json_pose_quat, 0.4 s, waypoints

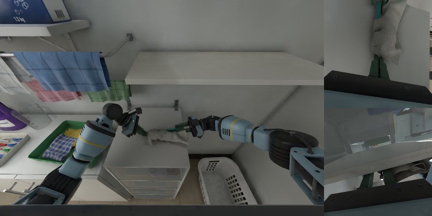R 520 -89 895, -13 99 -7, -99 -13 -1, 25. L 488 98 896, 0 -57 -82, -100 0 0, 2. Base. Head 0 43. Camera 152 0 1397, 73 0 -68, 0 -100 0
{"right": {"position": [0.520, -0.089, 0.895], "rotation": [0.450, -0.552, 0.481, 0.510], "gripper": 0.025}, "left": {"position": [0.488, 0.098, 0.896], "rotation": [0.211, 0.674, -0.676, 0.211], "gripper": 0.002}, "base": [0.000, 0.000, 0.000], "head": [0.001, 0.749]}

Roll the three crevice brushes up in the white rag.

{"right": {"position": [0.519, -0.075, 0.895]}, "left": {"position": [0.488, 0.097, 0.893], "rotation": [0.211, 0.674, -0.676, 0.210], "gripper": 0.000}, "head": [-0.002, 0.748]}
